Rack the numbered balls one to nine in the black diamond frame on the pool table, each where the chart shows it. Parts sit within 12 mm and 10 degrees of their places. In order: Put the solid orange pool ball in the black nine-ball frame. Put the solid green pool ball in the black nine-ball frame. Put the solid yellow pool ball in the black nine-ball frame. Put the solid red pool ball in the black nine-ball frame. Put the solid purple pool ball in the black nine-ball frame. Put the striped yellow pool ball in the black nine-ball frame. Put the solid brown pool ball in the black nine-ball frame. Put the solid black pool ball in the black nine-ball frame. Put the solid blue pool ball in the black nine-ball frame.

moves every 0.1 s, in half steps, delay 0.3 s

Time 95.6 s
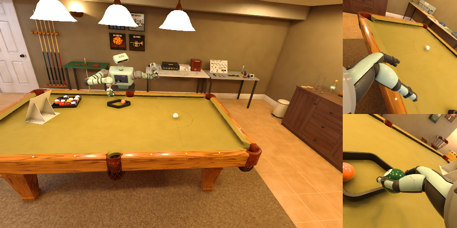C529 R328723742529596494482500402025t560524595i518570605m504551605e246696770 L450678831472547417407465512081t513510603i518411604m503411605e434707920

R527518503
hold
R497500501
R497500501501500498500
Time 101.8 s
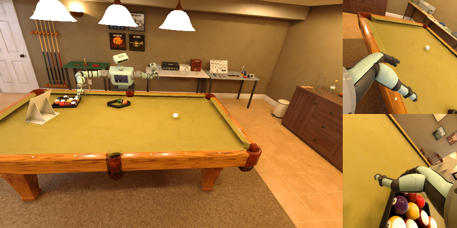C529 R241722713499600492508492401031t566521589i518573606m503556605e204685805 L450678831471547417407465512081t513510603i518411604m503411605e434707919

R406506475508490513500
R412512477508492510500
R433526481504494508500
R455534489503496507500
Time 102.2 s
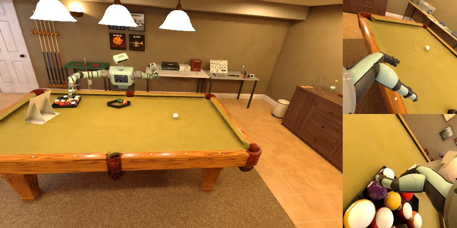C529 R219721707493600498516499401031t566521589i518573606m503556605e205686804 L450678831471547417407465512081t513510603i518411604m503411605e434707919

R479524495
R496508499
hold
hold
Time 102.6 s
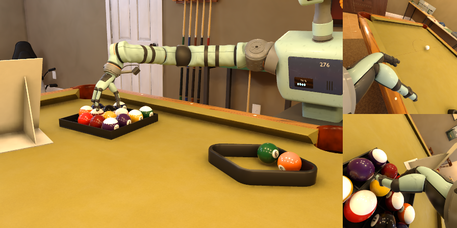C516 R440577551493599509441504419031t566521589i518573606m503556605e512541612 L699529457419547465446465576081t513510603i518411604m503411605e753558528

hold
hold
R504500499
hold
hold
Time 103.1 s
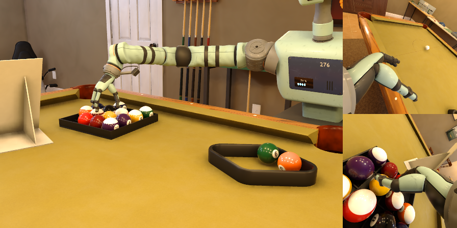C516 R440578551493599510441503419031t566521589i518573606m503556605e512541611 L700529457419547465446465576081t513510603i518411604m503411605e753558528

hold
R502526501
R502548501
R502544501
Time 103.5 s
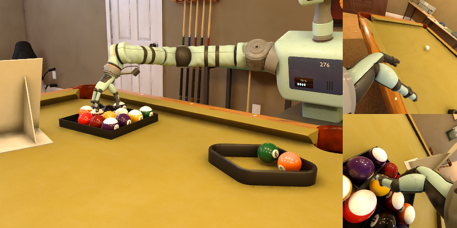C516 R440578550492599510441503419031t566521589i518573606m503556605e512541611 L699529457419547465446465576081t513510603i518411604m503411605e753558528

R505532503
R505524505
R505516503
R506514501
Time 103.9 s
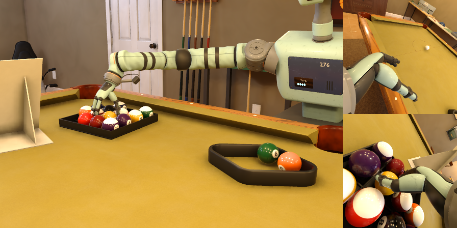C516 R440586550493599510441503419031t566521589i518573606m503556605e512544612 L699529457419547465446465576081t513510603i518411604m503411605e753558528

R506512501
hold
R502502501
hold
